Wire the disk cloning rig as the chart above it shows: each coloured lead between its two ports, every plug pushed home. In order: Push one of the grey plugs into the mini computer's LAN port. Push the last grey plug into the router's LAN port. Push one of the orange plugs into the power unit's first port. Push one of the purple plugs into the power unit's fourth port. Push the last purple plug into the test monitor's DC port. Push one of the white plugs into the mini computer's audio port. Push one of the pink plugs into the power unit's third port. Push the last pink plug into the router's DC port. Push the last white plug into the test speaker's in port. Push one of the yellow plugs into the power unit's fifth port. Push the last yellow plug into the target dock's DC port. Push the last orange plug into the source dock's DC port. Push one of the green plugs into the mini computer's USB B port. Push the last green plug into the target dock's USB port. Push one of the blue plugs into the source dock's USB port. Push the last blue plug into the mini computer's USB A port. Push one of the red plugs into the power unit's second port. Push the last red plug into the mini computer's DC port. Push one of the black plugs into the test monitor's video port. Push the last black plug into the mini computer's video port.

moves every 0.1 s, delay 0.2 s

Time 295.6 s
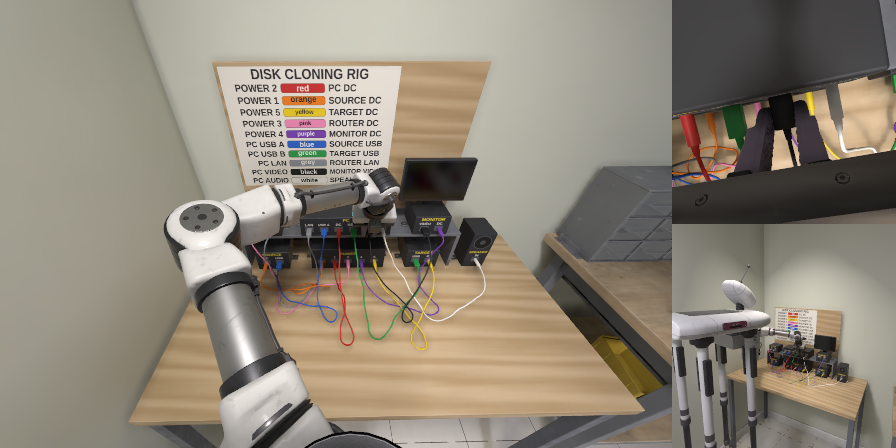C538 R521624395498591541600502503020e450561317

R500500499502500500512e499495498
hold
hold
R500500499
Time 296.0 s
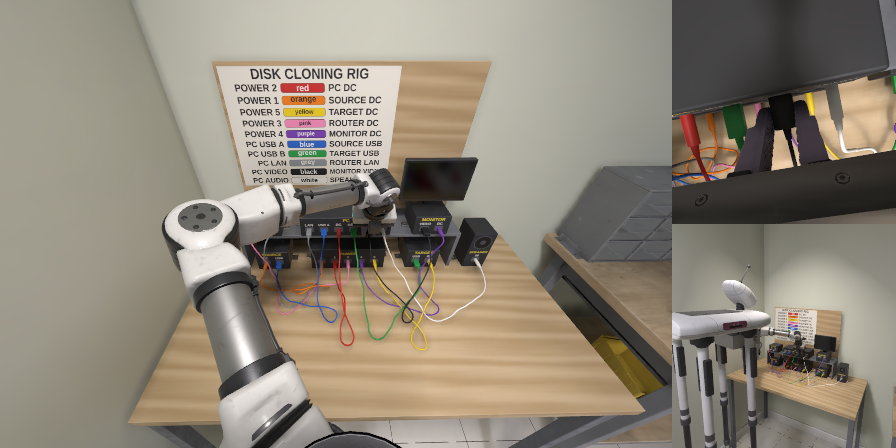C538 R521624395497591542600502503020e450560316

R500498498
R500491493
R500480485
R498467473500499499500
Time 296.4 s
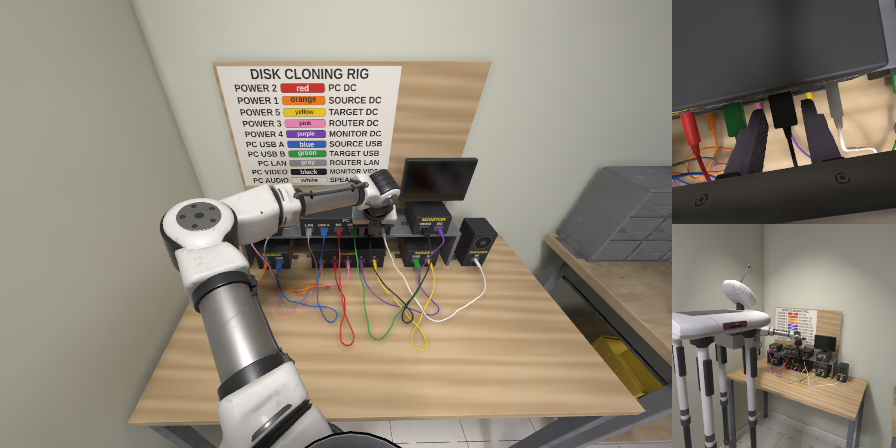C538 R521624395498591542600501503032e450559316

R495457461499499498500e480484478
R489453453499497496500e472490472
R484453448499495494540
R479457446498494493540
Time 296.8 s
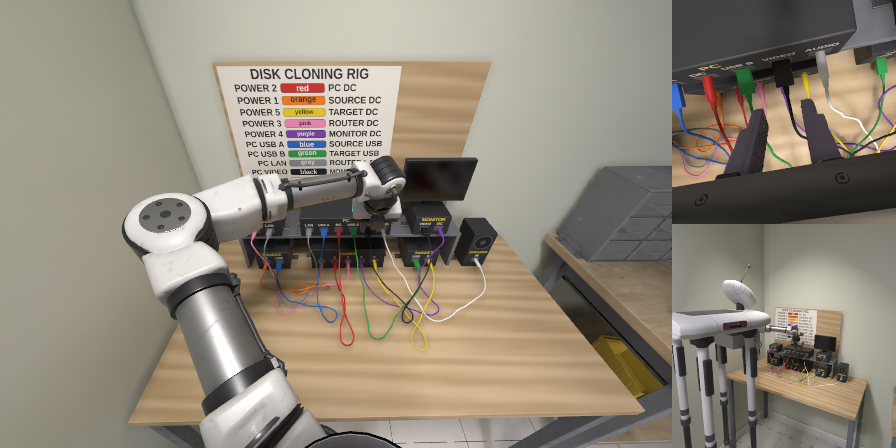C538 R520610383499591542600499504032e445554311

R476460445498494493540e467489454
R474465447498495493540e468494452
R475470450499496494540e472498454
R479478461499498496540e479501463
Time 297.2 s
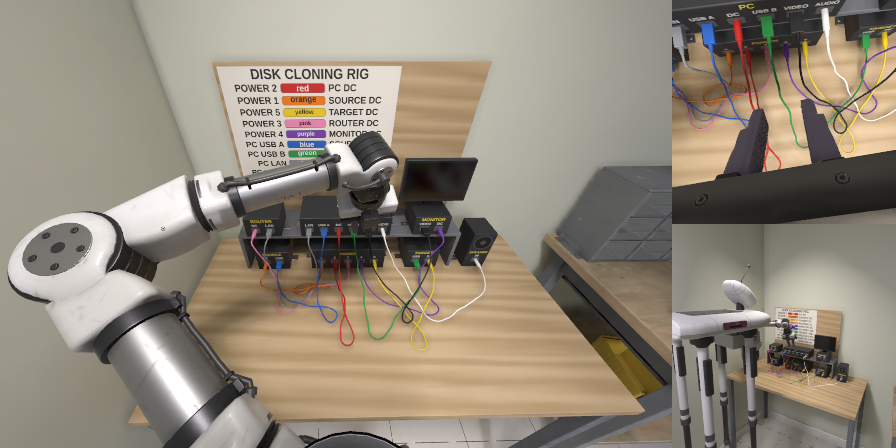C538 R513594364504591542599491511032e432550295

R485485473499499499528e487501475
R492493486e494501488
Re498500496
hold
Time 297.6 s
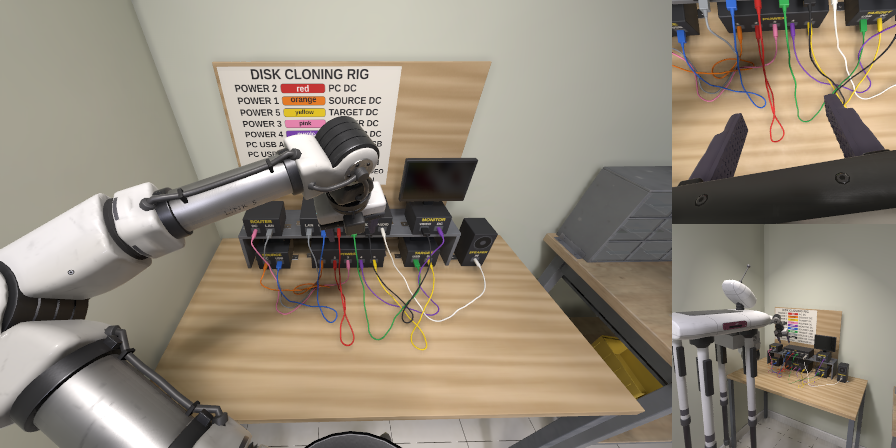C538 R504584347507591541598485515072e423550280

hold
hold
hold
hold
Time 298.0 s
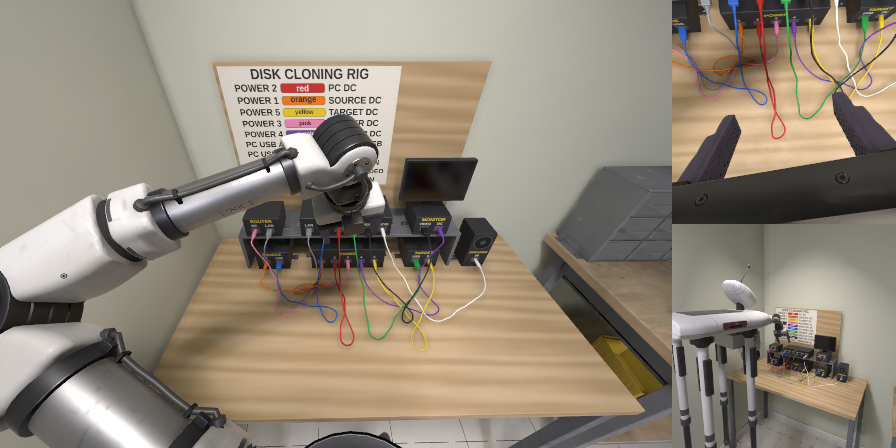C538 R504584347507591541598486515086e423550279

hold
hold
hold
hold
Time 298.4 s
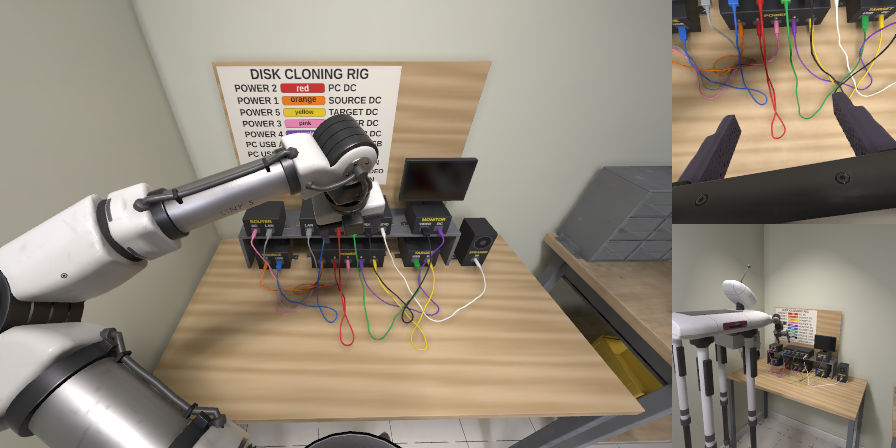C538 R504584347507591541598486515086e423550279

hold
hold
hold
hold
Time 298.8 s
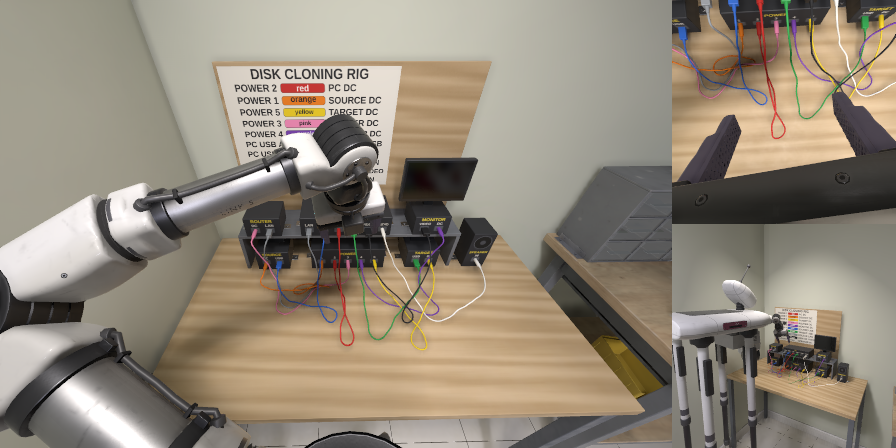C538 R504584347507591541598486515086e423550279

done
